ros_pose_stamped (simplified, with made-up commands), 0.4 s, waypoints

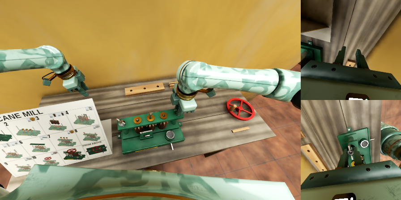R 385 -101 175, 1 0 -100, -97 -25 -1, 17. L 481 359 152, 5 -13 -99, 93 36 0, 32. Base. Camera 125 5 621, 57 4 -82, 6 -100 0
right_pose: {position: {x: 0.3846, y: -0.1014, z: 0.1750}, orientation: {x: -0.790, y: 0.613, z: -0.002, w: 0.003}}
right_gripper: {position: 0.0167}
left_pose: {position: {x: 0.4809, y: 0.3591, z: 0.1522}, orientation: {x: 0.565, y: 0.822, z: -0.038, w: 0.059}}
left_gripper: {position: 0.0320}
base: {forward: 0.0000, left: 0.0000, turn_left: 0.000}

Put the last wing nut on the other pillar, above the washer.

right_pose: {position: {x: 0.3842, y: -0.1014, z: 0.1716}, orientation: {x: -0.508, y: 0.862, z: 0.000, w: 0.005}}
right_gripper: {position: 0.0497}
left_pose: {position: {x: 0.4811, y: 0.3587, z: 0.1520}, orientation: {x: 0.566, y: 0.822, z: -0.038, w: 0.059}}
base: {forward: 0.0001, left: -0.0001, turn_left: 0.000}
